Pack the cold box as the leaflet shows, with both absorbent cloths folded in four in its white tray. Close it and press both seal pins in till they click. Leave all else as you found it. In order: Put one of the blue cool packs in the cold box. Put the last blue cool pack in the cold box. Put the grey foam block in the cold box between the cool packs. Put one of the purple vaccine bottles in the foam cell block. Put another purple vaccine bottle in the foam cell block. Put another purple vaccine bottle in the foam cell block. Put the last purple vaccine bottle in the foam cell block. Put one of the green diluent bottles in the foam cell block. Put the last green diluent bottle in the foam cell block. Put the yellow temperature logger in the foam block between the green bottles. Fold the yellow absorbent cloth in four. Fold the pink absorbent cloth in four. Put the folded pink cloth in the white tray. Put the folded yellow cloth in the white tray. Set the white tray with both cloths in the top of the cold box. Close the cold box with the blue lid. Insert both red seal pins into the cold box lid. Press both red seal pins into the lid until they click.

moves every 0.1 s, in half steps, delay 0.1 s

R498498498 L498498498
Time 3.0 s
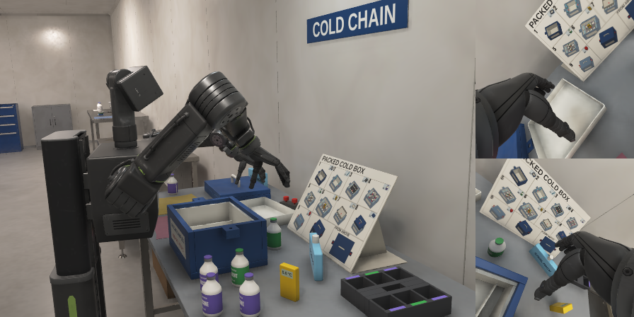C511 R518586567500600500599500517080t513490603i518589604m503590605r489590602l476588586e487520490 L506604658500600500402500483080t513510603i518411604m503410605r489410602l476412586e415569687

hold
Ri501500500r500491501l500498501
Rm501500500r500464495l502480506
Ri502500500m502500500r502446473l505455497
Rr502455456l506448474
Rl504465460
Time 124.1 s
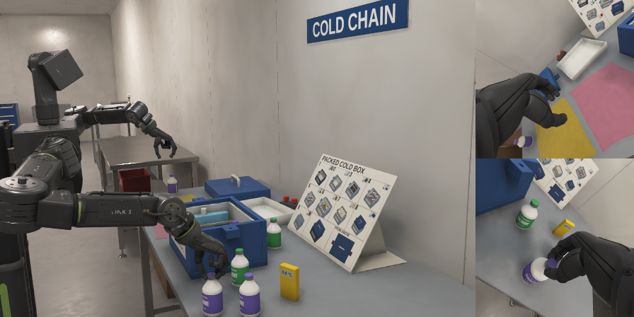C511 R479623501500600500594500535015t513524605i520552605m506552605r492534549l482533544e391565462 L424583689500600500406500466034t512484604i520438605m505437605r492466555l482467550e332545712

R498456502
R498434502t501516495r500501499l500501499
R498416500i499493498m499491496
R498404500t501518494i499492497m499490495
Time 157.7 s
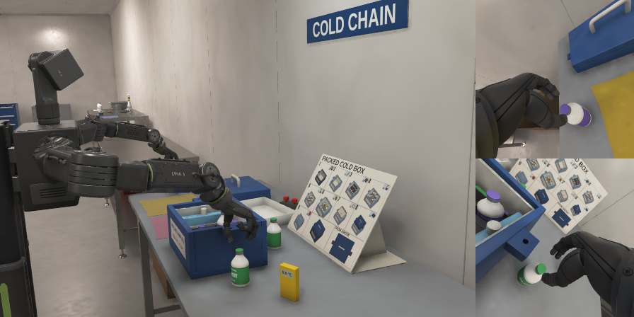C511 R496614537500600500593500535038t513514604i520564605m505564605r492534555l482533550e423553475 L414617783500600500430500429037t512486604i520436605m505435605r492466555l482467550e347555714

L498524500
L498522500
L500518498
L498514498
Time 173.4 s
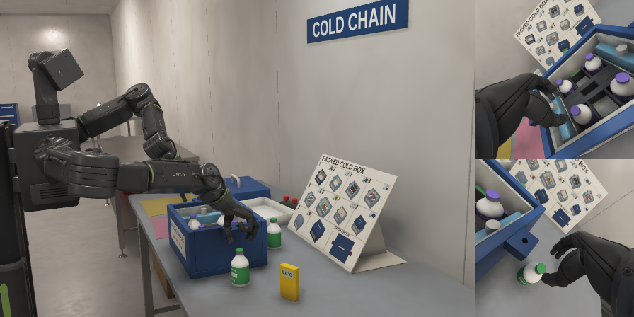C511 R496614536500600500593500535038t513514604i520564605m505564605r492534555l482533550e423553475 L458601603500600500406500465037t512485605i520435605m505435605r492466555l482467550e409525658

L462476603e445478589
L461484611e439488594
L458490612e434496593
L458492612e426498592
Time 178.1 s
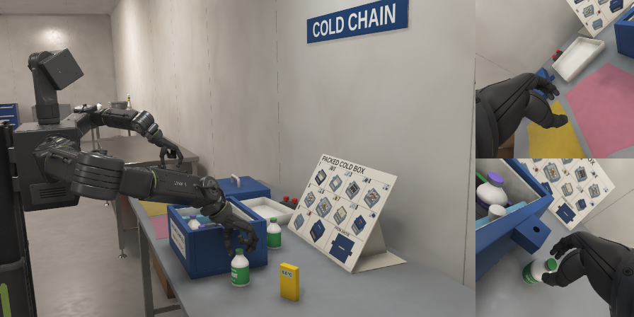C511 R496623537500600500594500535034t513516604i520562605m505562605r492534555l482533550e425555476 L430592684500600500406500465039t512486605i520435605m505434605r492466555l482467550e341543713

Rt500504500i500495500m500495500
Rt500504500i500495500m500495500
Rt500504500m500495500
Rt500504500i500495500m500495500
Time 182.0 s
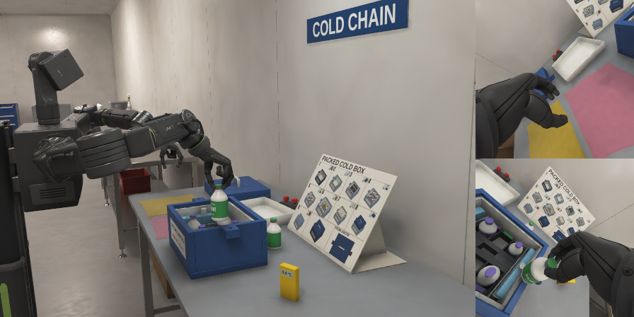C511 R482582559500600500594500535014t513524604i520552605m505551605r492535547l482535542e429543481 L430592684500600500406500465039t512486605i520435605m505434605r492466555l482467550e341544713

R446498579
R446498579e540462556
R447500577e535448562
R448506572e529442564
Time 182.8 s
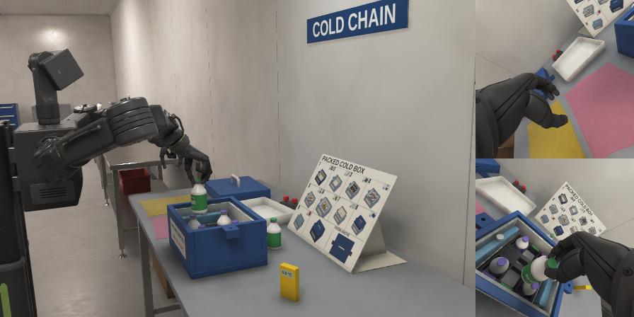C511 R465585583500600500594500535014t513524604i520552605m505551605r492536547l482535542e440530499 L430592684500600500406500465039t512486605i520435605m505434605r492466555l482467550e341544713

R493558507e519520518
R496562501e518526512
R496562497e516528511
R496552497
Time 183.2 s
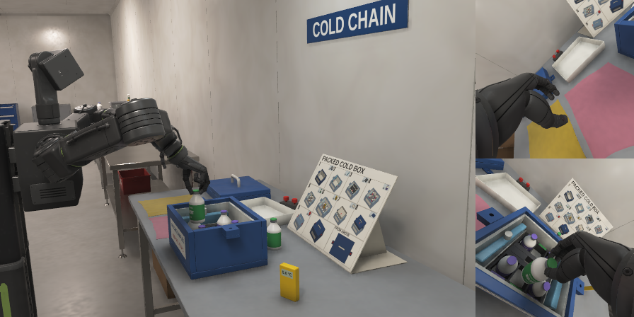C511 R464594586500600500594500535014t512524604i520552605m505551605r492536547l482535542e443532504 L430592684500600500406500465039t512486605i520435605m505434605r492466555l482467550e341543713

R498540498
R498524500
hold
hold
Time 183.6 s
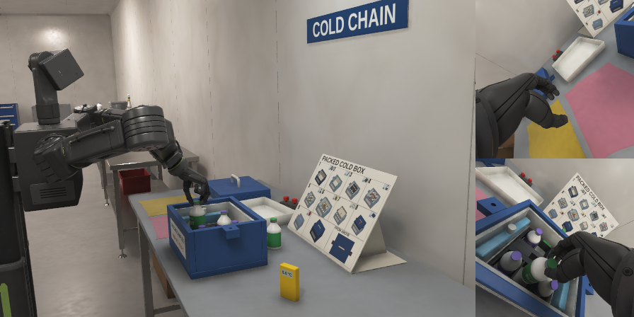C511 R464602586500600500594500535014t512524604i520552605m505551605r492536547l482535542e445535505 L430592684500600500406500465039t512486605i520435605m505434605r492466555l482467550e341543713

hold
hold
R498500498
R496502499
R496506499
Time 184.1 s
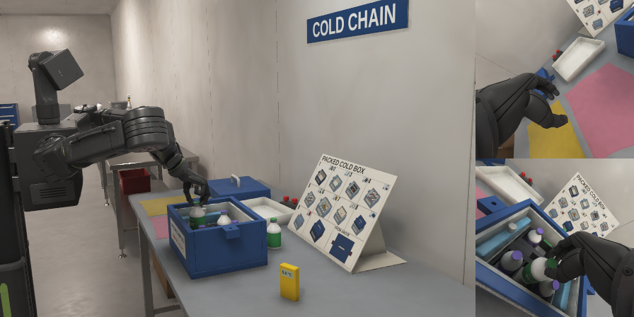C511 R463603586500600500594500535014t512524604i520552605m505551605r492536547l482535542e445536505 L430592684500600500406500465039t512486605i520435605m505434605r492466555l482467550e341543713

R494510501
R496514499
R496516499
R498522498
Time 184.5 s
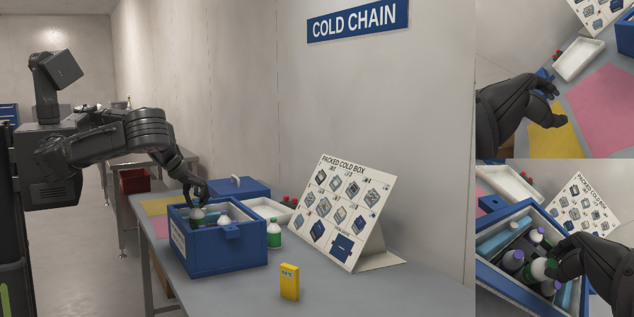C511 R463604586500600500594500535014t512524604i520552605m505551605r492536547l482535542e446536506 L430592684500600500406500465039t512486605i520435605m505434605r492466555l482467550e341543713

R498526498
R498530500
R498534500
R498534500
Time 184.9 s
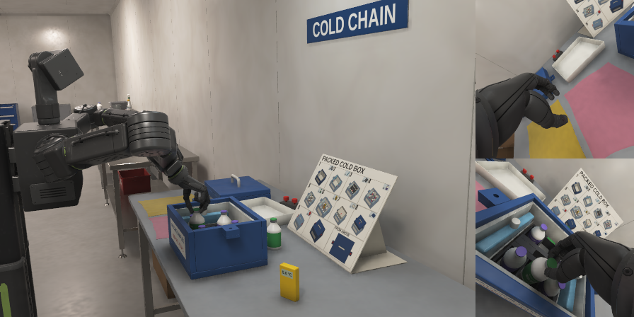C511 R463609586500600500594500535014t512524604i520552605m505551605r492536547l482535542e447539506 L430592684500600500406500465039t512486605i520435605m505434605r492466555l482467550e341543713

R498534498e508514512
R498530498
R498524498
R498516498
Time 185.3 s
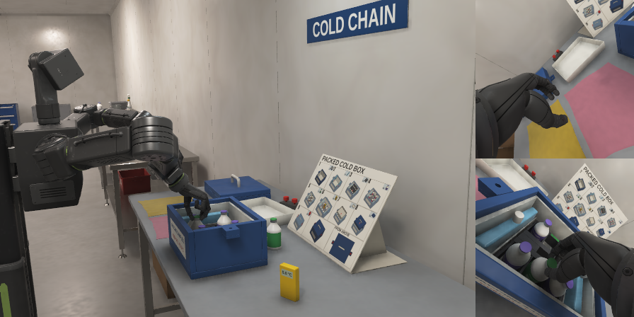C511 R463615586500600500594500535014t512524604i520552605m505551605r492536547l482535542e448542508 L430592684500600500406500465039t512486605i520435605m505434605r492466555l482467550e341543713

R498510498
hold
hold
hold
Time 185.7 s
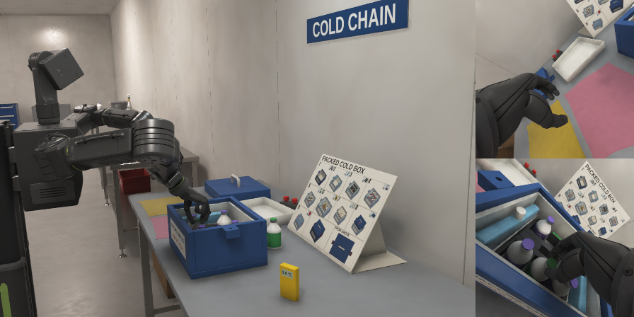C511 R463617586500600500594500535014t512524604i520552605m505551605r492536547l482535542e449543508 L430592684500600500406500465039t512486605i520435605m505434605r492466555l482467550e341543713

R498500500t501514496i499493498m500493497
Rt500505499i500498499m500498499
Rt500499500i500501500m500501500
Rt500499500i500502500m500501500
Rt500498500i500502500m500502500
Rt500498500i500503500m500502500
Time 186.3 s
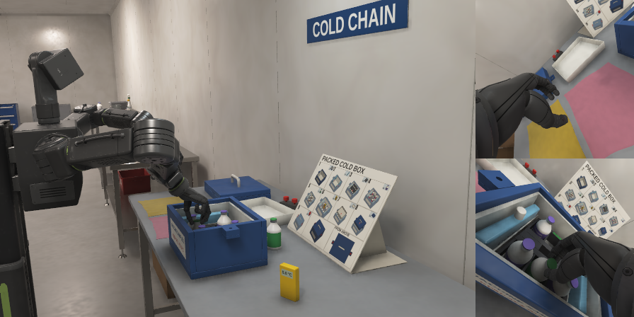C511 R463617586500600500594500535018t512522605i520553605m505553606r492536547l482535542e449543508 L430592684500600500406500465039t512486605i520435605m505434605r492466555l482467550e341543713

Rt500495500i500506500m500508500r500499501l500499501
Rt500495500i500506500r500500503l501498502
Rt500497500r500499504l500499503
Rr500497504l501498504
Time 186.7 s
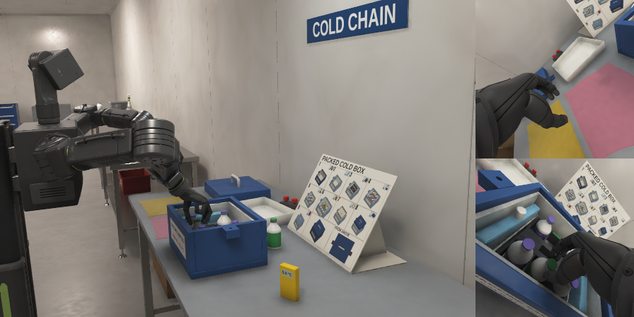C511 R463617586500600500594500535029t512518605i520559605m505560606r492536549l482534544e449543508 L430592684500600500406500465039t512486605i520435605m505434605r492466555l482467550e341543713

Ri500501500r500498505l500499505
hold
Rr500501503
Rr500500502
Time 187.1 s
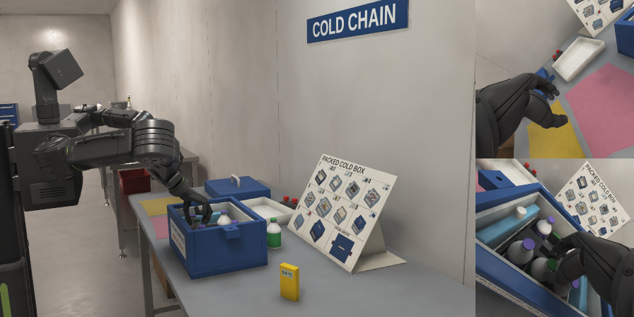C511 R463617586500600500594500535030t512517605i520560605m505561606r492534554l482533549e449543508 L430592684500600500406500465039t512486605i520435605m505434605r492466555l482467550e341543713

Rl500500501
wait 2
R498492498
R498482498
R498468498
R498456498t501498500i500503500m500503500
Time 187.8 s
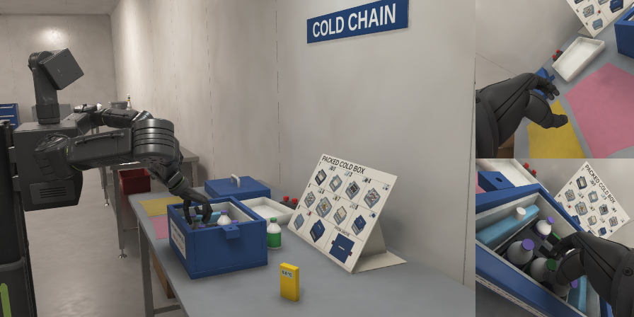C511 R463616586500600500594500535031t512517605i520560605m505561606r492533556l482533550e449543508 L430592684500600500406500465039t512486605i520435605m505434605r492466555l482467550e341543713

R504440501t501497500i500504500m500504500
R512432502e485462491
R533434506t500498500e488464498
R559446513e493470503
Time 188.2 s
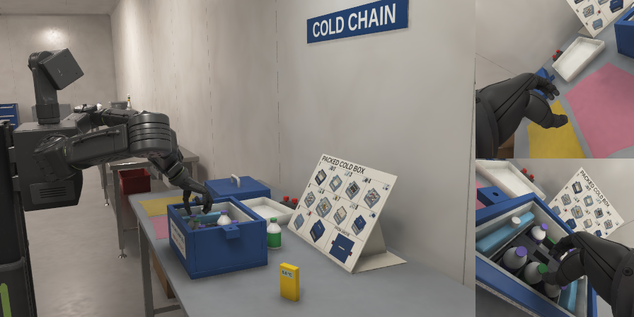C511 R464608586500600500594500535036t513515605i520564605m505564606r492533556l482533550e447538506 L430592684500600500406500465039t512486605i520435605m505434605r492466555l482467550e341543713

R584466520e503484517
R601482523e511496529
R609492525e517504538
R614496523e520508544
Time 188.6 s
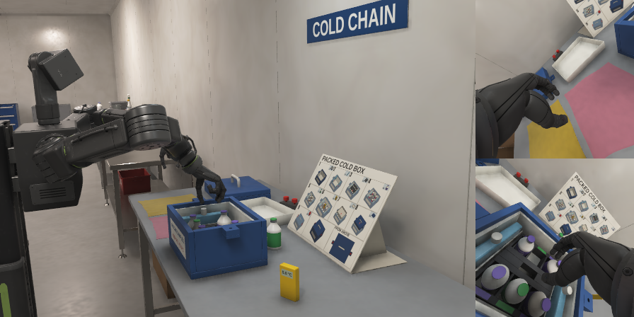C511 R478601590499600500594501535038t513514605i520564605m505565606r492533556l482533550e447535510 L430592684500600500406500465039t512486605i520435605m505434605r492466555l482467550e341544713

R614498523e521510549
R614500523e521514551
R613498525e521516559
R613500525e523524563
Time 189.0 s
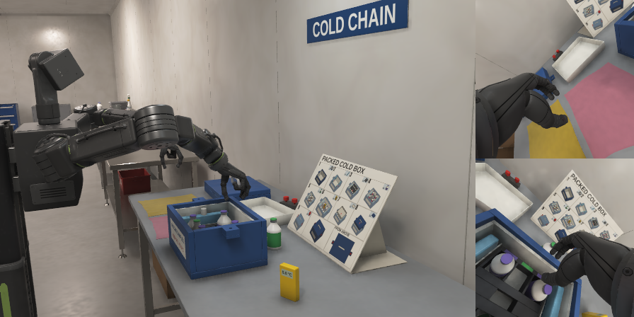C511 R495601594499600500594501535038t513514605i520564605m505565606r492533556l482533550e450536516 L430592684500600500406500465039t512486605i520435605m505434605r492466555l482467550e341543713

R611504525e522526569
R604510522
R588524519
R569540513
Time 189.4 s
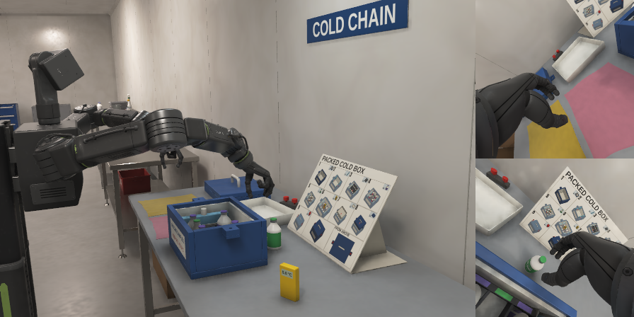C511 R514601598499600500594501535038t513514605i520564605m505565606r492533556l482533550e453539527 L430592684500600500406500465039t512486605i520435605m505434605r492466555l482467550e341543713

R543552508
R522556504
R508550500
R500540498
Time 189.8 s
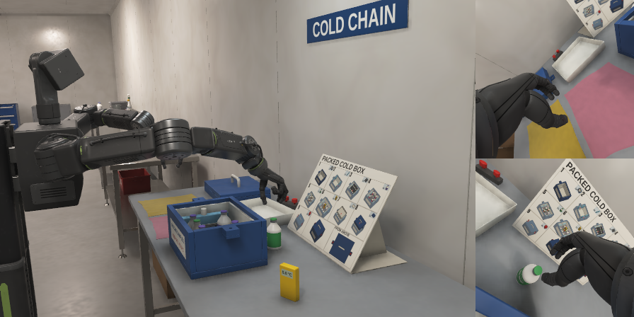C511 R523608600499600500594501535038t513514605i520564605m505565606r492533556l482533550e455546534 L430592684500600500406500465039t512486605i520435605m505434605r492466555l482467550e341544713

R498524498
hold
hold
hold
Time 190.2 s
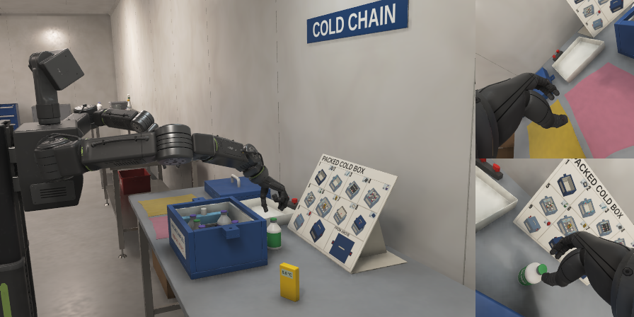C511 R523614601500600500594500535038t513514605i520564605m505565606r492533556l482533550e456549535 L430592684500600500406500465039t512486605i520435605m505434605r492466555l482467550e341544713

hold
hold
hold
R499498496
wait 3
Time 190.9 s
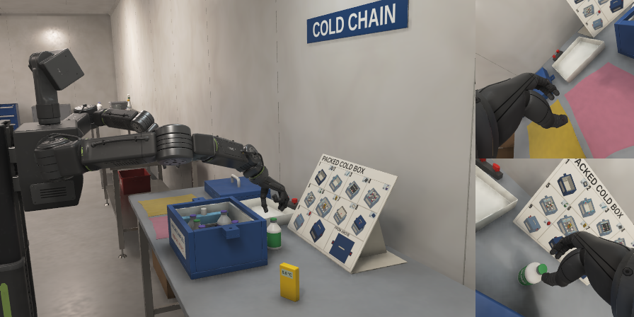C511 R523614600500600500594500535038t513514605i520564605m505565606r492533556l482533550e456549535 L430592684500600500406500465039t512486605i520435605m505434605r492466555l482467550e341544713

R498504498
R499508496
R499516496500498500500
R499522494e501510506
R499526496e500510508
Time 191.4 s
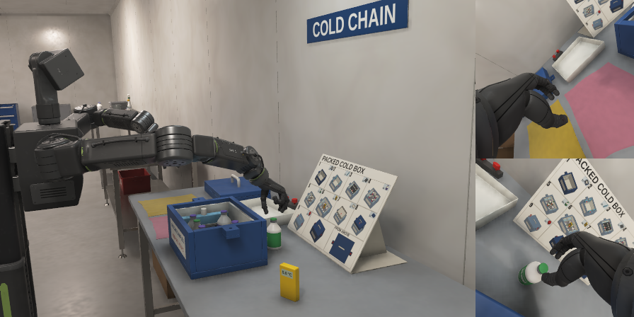C511 R524615600500600500594500535038t513514605i520564605m505565606r492533556l482533550e456550535 L430592684500600500406500465039t512486605i520435605m505434605r492466555l482467550e341544713

R499528496
R498526498
R498524498
R498518498
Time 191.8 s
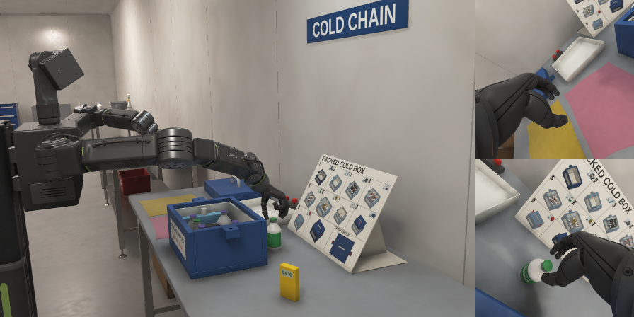C511 R524620600500600500593500536038t513514605i520564605m505565606r492533556l482533550e456552535 L430592684500600500406500465039t512486605i520435605m505434605r492466555l482467550e341543713

R498514498
hold
hold
hold
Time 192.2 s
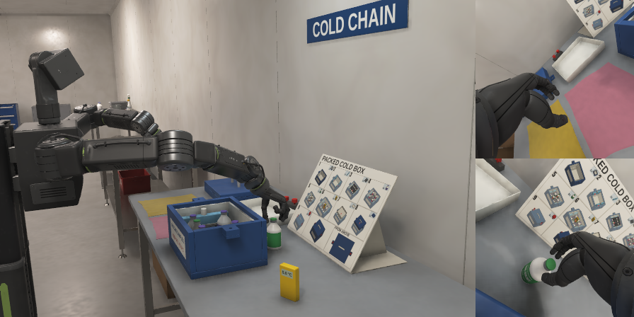C511 R524623600500600500593500536038t513514605i520564605m505565606r492533556l482533550e456553536 L430592684500600500406500465039t512486605i520435605m505434605r492466555l482467550e341543713

hold
Rt500506500i500495500m500494500
hold
Ri500495500m500494500
Rt500505500i500495500m500494500
Rt500504500i500495500m500494500
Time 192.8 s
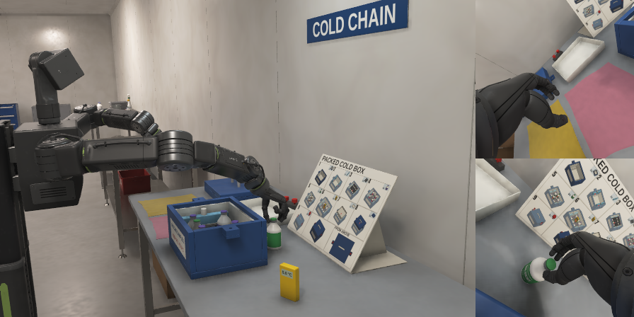C511 R524623600500600500593500536027t513519605i520560605m505559606r492533556l482533550e456554536 L430592684500600500406500465039t512486605i520435605m505434605r492466555l482467550e341543713

Rt500504500i500495500m500494500
Rt500505500i500495500m500494500
Rt500505500i500495500m500494500
Rt500500499i500497500m500494500
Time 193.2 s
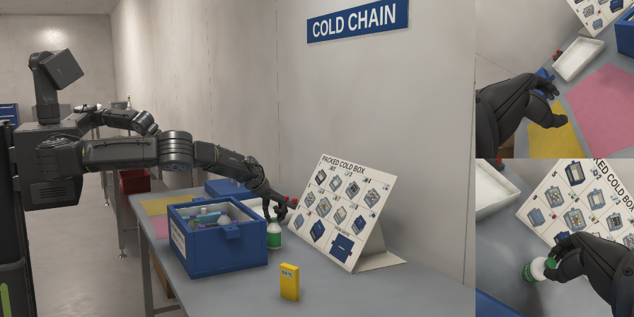C511 R524623600500600500593500536018t513523605i520554605m505552606r492533556l482533550e456554536 L430592684500600500406500465039t512486605i520435605m505434605r492466555l482467550e341543713

Rt500506498i499498499m500498498
Rt501514496i499496498m500496497r500500498l501501499
Rt502521494i498493498m500494496l501500498
Ri499492497m500492496r500500497
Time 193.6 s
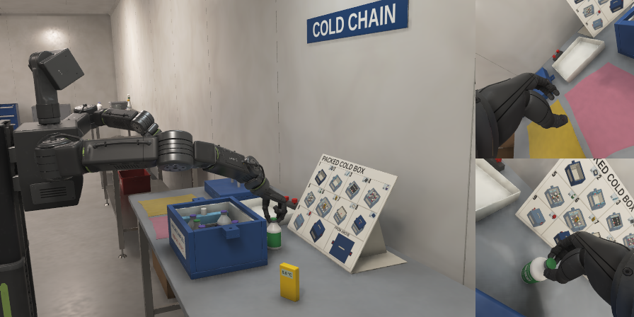C511 R524623600500600500593500535015t513523604i520553605m505550605r492533555l482533550e456554536 L430592684500600500406500465039t512486605i520435605m505434605r492466555l482467550e341543713

Ri498491497l501500498
Ri499490497m500491496r500500498l501500498
Rr500500498
Rr500500498l500500498
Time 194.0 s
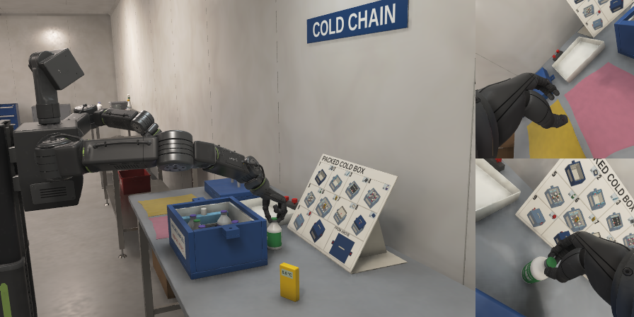C511 R524623600500600500593500536014t513525604i520553605m505550605r492533552l483533547e456554536 L430592684500600500406500465039t512486605i520435605m505434605r492466555l482467550e341543713

hold
Rr500500498l500500498
R496494497
R496486497
R496470497r499501498l500501499
